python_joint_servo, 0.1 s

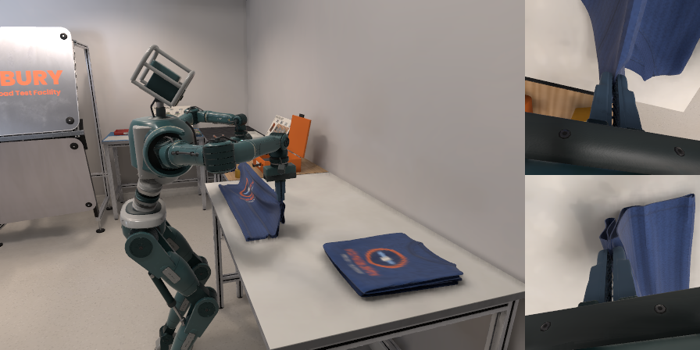R joints 110 68 -107 111 -84 86 132, 426 -321 155, 5 0 -100, -100 1 -5, 4. L joints 110 65 -107 112 -84 85 -45, 428 303 156, 5 0 -100, -100 0 -5, 4. Torso joints 372. Base. Camera 42 -1416 581, 27 92 -28, 96 -28 -1
right.servo_j([1.915, 1.180, -1.866, 1.935, -1.473, 1.507, 2.312])
right.gripper.move(0.004)
left.servo_j([1.920, 1.135, -1.873, 1.946, -1.465, 1.492, -0.785])
left.gripper.move(0.004)
torso.move(0.372)
base.move(0.000, 0.000, 0.000)

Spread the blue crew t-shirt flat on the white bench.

right.servo_j([1.948, 1.217, -1.846, 1.991, -1.458, 1.551, 2.333])
right.gripper.move(0.000)
left.servo_j([1.954, 1.175, -1.853, 2.005, -1.454, 1.529, -0.763])
left.gripper.move(0.000)
